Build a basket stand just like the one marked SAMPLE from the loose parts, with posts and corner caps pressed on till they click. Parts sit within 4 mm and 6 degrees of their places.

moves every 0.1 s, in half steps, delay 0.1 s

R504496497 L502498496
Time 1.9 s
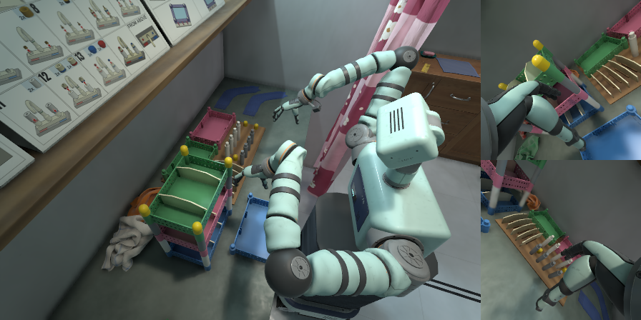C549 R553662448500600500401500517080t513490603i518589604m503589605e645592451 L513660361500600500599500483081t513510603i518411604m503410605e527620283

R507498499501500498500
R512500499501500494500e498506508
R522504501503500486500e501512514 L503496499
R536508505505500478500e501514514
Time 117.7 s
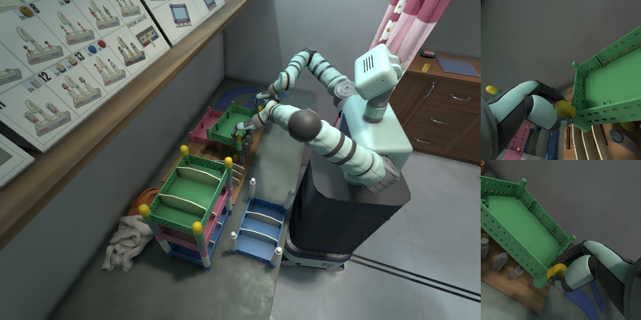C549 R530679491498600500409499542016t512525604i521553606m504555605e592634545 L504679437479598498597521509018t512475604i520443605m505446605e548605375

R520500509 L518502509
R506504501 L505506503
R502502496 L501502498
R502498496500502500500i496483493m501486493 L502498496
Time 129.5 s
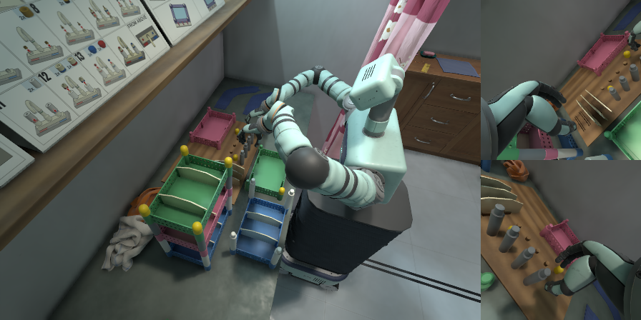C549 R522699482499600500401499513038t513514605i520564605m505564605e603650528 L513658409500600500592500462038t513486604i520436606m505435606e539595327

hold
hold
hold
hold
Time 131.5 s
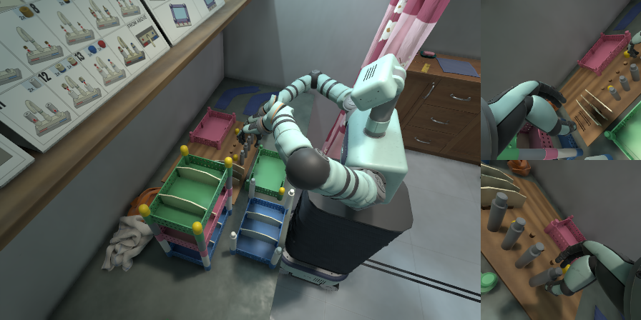C549 R520710482500600499401500514038t513514605i520564605m505564605e601656526 L512659409500600500592500462038t513486604i520436606m505435606e539595327

R503534499i500494500
R503514499t500505500i500494500m500495500
R503502499t500505500i500494500m500495500
Rt500505500i500494500m500495500
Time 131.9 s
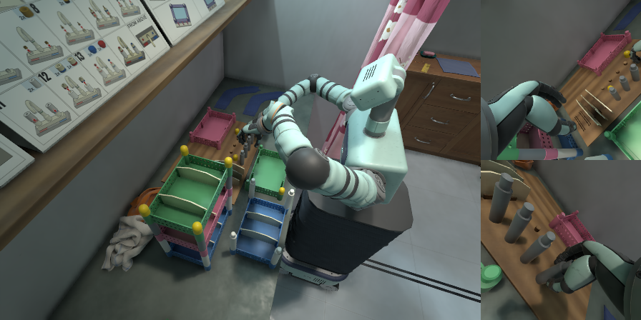C549 R520717482500600499401500514026t513519605i520558605m505558605e601661526 L512659409500600500592500462038t513486604i520436606m505435606e539595327

R501496498t500505500i500494500m500495500
Rt500505500i500494500m500495500
Rt500500499i499499500m501497500
Rt500507498i499497499m500499499
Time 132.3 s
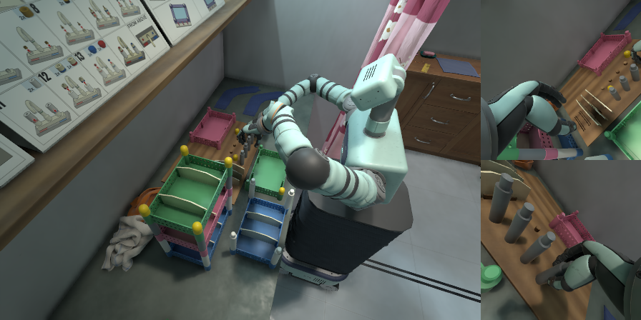C549 R520717482500600500401500514018t513522605i521553606m505554606e601661526 L512659409500600500592500462038t513486604i520436606m505435606e539595327

Rt501513496i498495498m500497498
Rt501517495i499493497m500495497
R502496501t501515496
Ri499492497
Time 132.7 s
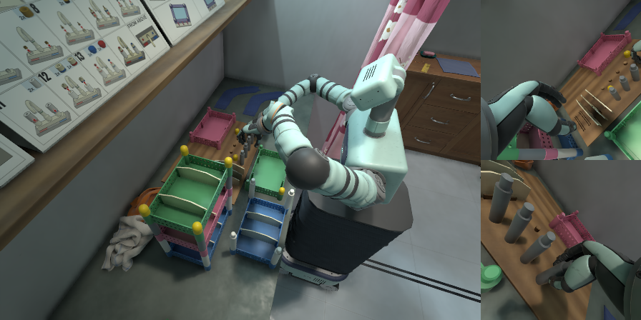C549 R520717482500600500401500514017t513524604i520553605m505554605e601661526 L512659409500600500592500462038t513486604i520436606m505435606e539595327

Rm499494498
hold
hold
R502480496
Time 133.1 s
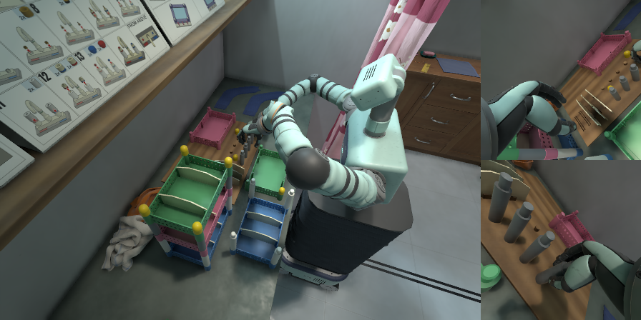C549 R520717482500600500401500514017t513524604i521553605m505554605e601661526 L512659409500600500592500462038t513486604i520436606m505435606e539595327

R500462500
R492440514
R481426531500502500500
R467440557500504500500
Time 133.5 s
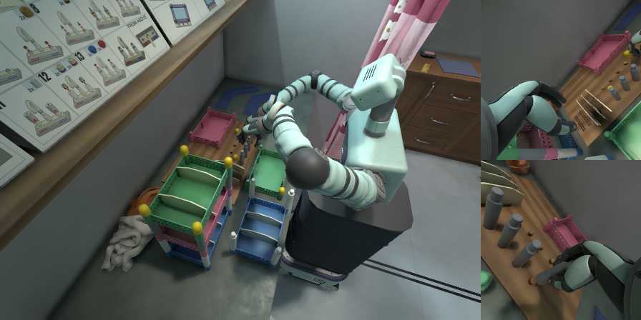C549 R519707484500600500401500514017t513524604i521553605m505554605e601657526 L512659409500600500592500462038t513486604i520436606m505435606e539595327

R456462578500504500500
R449474586500504500500
R448478588500504500500
R448478588502506501500
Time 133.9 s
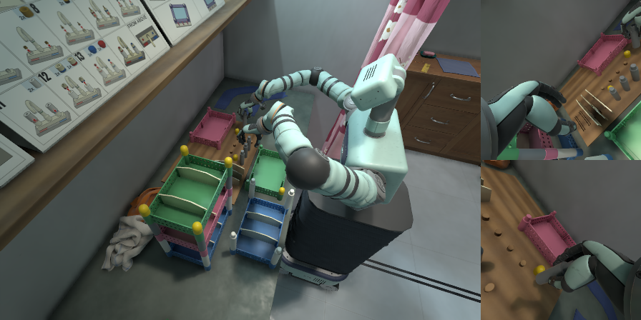C549 R508699502501600499402501517017t513524604i521553605m505554605e601652527 L512659409500600500592500462038t513486604i520436606m505435606e539595327

R449476586502506501500
R452478581502504501500
R459482573502504501500
R472494548
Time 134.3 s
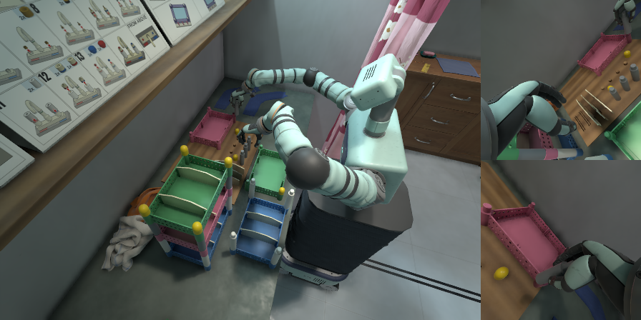C549 R497695521501600499402501521017t513524604i521553605m505554605e595652524 L512659409500600500592500462038t513486604i520436606m505435606e539595327

R487506525
R496510507504502502500
R500506500
hold
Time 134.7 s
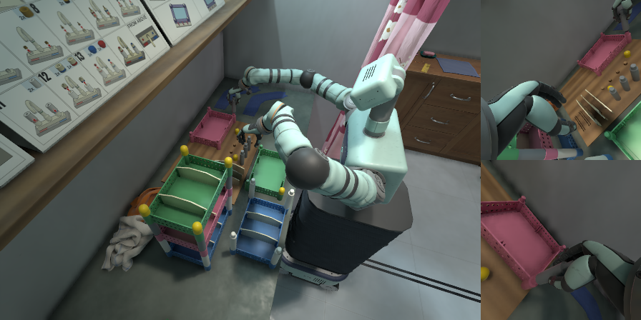C549 R494697526501600500402501522017t513524604i521553605m505554605e591653522 L512659409500600500592500462038t513486604i520436606m505435606e539595327

hold
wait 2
Rt503514496
R503496495
hold
